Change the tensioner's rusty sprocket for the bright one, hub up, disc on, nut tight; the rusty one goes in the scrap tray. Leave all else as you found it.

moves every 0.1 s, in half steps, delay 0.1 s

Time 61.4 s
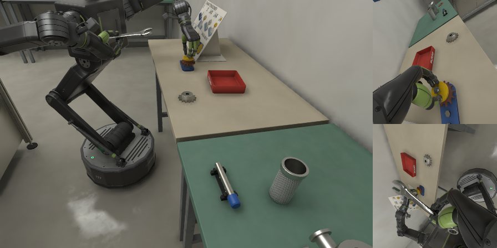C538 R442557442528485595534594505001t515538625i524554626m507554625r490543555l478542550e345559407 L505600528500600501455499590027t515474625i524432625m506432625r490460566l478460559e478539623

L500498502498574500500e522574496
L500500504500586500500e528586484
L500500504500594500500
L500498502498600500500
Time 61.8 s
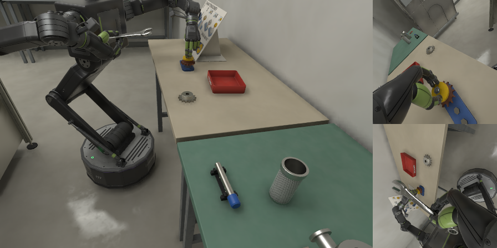C538 R442557442528485595534594505001t515538625i524554626m507554625r490543555l478542550e345559407 L505600528500600501513499599027t515474625i524432625m506432625r490460566l478460559e484554619

L500498500498606498500
L498498500498608498500
L498500500500606498500t500495500i500505500m500504500e531506404
L500500502500600498500
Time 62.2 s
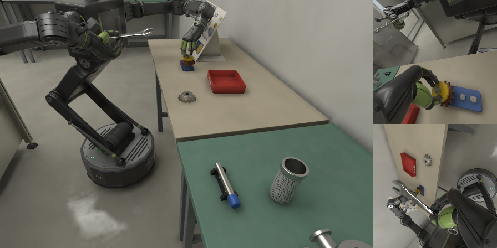C538 R442557442528485595534594505001t515538625i524554626m507554625r490543555l478542550e345559407 L506600528500600500578500562027t515474625i524432625m506432625r490460566l478460559e491558602

L500498502500588498500t500495500i500505500m500504500e514490418
L498500502502558498500t500495500i500505500m500504500
L498498502502526498500t500500499i500505500m500504501
Lt500500499i500506500m500504500
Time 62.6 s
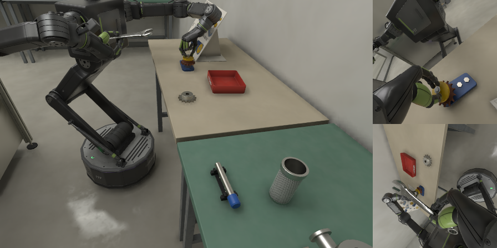C538 R442557442528485595534594505001t515538625i524554626m507554625r490543555l478542550e345560407 L506600528499600500599501514017t515471625i524439626m506438625r490460566l478460559e493557590

Rt502513496m500497498 Li500501500m500505500
Lm500506500
Lm500503500
L500498504500490500500t500495499i499506499m500501499r500500499
